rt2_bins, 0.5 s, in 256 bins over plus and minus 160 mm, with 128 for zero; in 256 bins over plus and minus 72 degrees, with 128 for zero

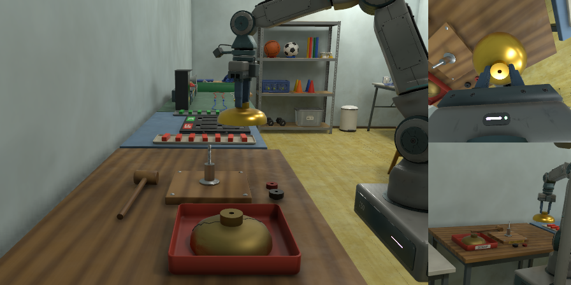R 490 -234 200, 1 0 -100, -46 -89 0, 40. Camera 572 872 338, 0 -97 -23, -100 0 0

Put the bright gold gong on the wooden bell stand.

0 167 215 128 128 128 147 185
